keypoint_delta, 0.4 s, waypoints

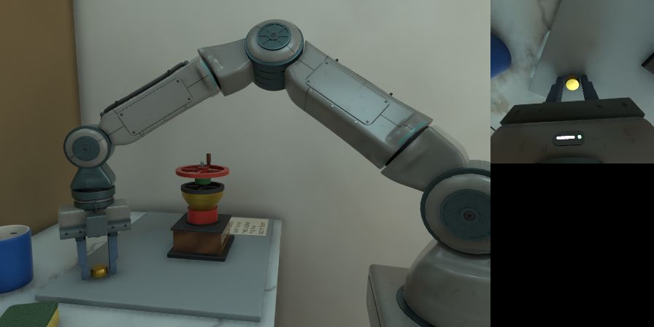R -260 291 555, 0 100 0, 89 0 45, 35. Camera 316, 0 17 99, 100 -1 0

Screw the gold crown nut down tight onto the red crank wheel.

R500486500531500516469500484
